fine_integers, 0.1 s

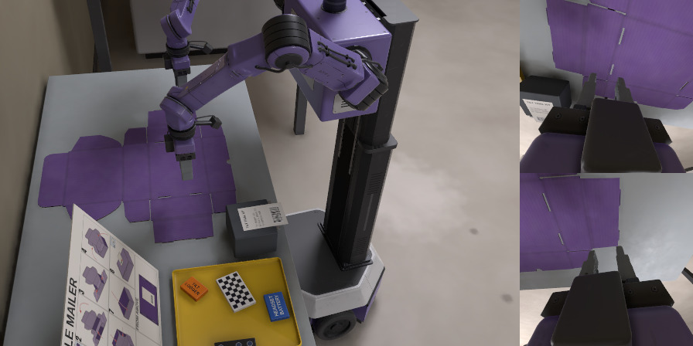R 434 -220 117, -1 -2 -100, 0 -100 2, 36. L 498 157 114, -1 2 -100, -9 -100 -2, 37. Base. Camera 664 1267 1147, -23 -69 -68, -95 30 2
43370,-21971,11665,31179,9,-110,3603,49820,15713,11367,-31194,1424,127,3667,0,0,0

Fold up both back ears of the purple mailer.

50320,-21730,11159,30995,12,-64,2998,56374,18336,11012,-30824,2758,24,2966,-6,0,0
